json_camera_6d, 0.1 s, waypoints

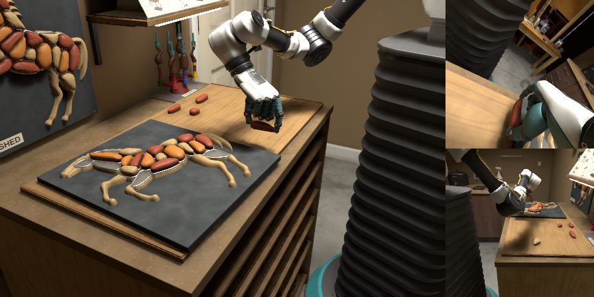R 101 -63 944, 1 88 47, 76 30 -57, 46, tips 16 5 124, 15 88 125, 6 44 67, -10 40 59, -21 40 53. Base. Camera 471, -1 -88 -47
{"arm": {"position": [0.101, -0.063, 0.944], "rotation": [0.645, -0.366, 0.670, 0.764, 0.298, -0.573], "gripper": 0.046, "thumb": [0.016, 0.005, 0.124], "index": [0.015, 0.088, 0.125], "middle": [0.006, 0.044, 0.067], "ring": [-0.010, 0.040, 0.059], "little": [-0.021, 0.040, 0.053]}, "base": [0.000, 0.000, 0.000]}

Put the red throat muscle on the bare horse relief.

{"arm": {"position": [0.100, -0.070, 0.940], "rotation": [0.648, -0.370, 0.666, 0.762, 0.298, -0.575], "gripper": 0.032, "thumb": [0.016, 0.012, 0.125], "index": [0.015, 0.082, 0.126], "middle": [0.006, 0.044, 0.065], "ring": [-0.011, 0.043, 0.057], "little": [-0.021, 0.040, 0.052]}, "base": [0.000, 0.000, 0.000]}
